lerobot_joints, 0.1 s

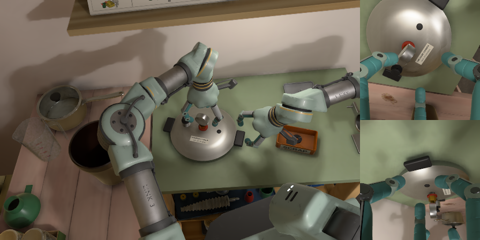R joints 101 45 -99 133 -134 79 157, 459 -112 103, 41 28 -87, -14 96 25, 49, tips 0 -33 147, 29 16 147, -28 16 146. L joints 112 9 -108 78 -96 98 -121, 534 11 156, 0 0 -100, -90 -44 0, 70, tips 0 43 147, 37 -22 146, -38 -21 147. Torso joints 247. Base. Camera -18 187 962, 57 -10 -82, -31 -95 -10
{"right_j1.pos": 100.7, "right_j2.pos": 44.7, "right_j3.pos": -98.8, "right_j4.pos": 133.3, "right_j5.pos": -133.7, "right_j6.pos": 79.5, "right_j7.pos": 157.0, "right_grip.pos": 35, "right_thumb_x.pos": 0.0, "right_thumb_y.pos": -32.8, "right_thumb_z.pos": 146.6, "right_index_x.pos": 28.6, "right_index_y.pos": 16.3, "right_index_z.pos": 146.6, "right_middle_x.pos": -27.9, "right_middle_y.pos": 16.2, "right_middle_z.pos": 146.3, "left_j1.pos": 112.5, "left_j2.pos": 9.4, "left_j3.pos": -107.7, "left_j4.pos": 78.2, "left_j5.pos": -95.6, "left_j6.pos": 98.4, "left_j7.pos": -120.6, "left_grip.pos": 50, "left_thumb_x.pos": 0.0, "left_thumb_y.pos": 43.2, "left_thumb_z.pos": 146.9, "left_index_x.pos": 37.4, "left_index_y.pos": -22.1, "left_index_z.pos": 146.3, "left_middle_x.pos": -37.6, "left_middle_y.pos": -21.0, "left_middle_z.pos": 146.8, "t1.pos": 246.8, "forward.pos": 0.0, "left.pos": 0.0, "turn_left.pos": 0.0}

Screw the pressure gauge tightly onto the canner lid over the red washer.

{"right_j1.pos": 106.7, "right_j2.pos": 46.1, "right_j3.pos": -96.6, "right_j4.pos": 135.5, "right_j5.pos": -123.7, "right_j6.pos": 84.7, "right_j7.pos": 153.3, "right_grip.pos": 35, "right_thumb_x.pos": 0.0, "right_thumb_y.pos": -33.7, "right_thumb_z.pos": 147.0, "right_index_x.pos": 28.9, "right_index_y.pos": 16.6, "right_index_z.pos": 146.6, "right_middle_x.pos": -28.2, "right_middle_y.pos": 16.3, "right_middle_z.pos": 146.3, "left_j1.pos": 115.8, "left_j2.pos": 13.6, "left_j3.pos": -102.9, "left_j4.pos": 93.8, "left_j5.pos": -95.9, "left_j6.pos": 99.4, "left_j7.pos": -109.1, "left_grip.pos": 50, "left_thumb_x.pos": 0.0, "left_thumb_y.pos": 42.9, "left_thumb_z.pos": 146.8, "left_index_x.pos": 37.7, "left_index_y.pos": -22.7, "left_index_z.pos": 146.3, "left_middle_x.pos": -37.9, "left_middle_y.pos": -21.0, "left_middle_z.pos": 146.8, "t1.pos": 248.3, "forward.pos": 0.0, "left.pos": 0.0, "turn_left.pos": 0.0}
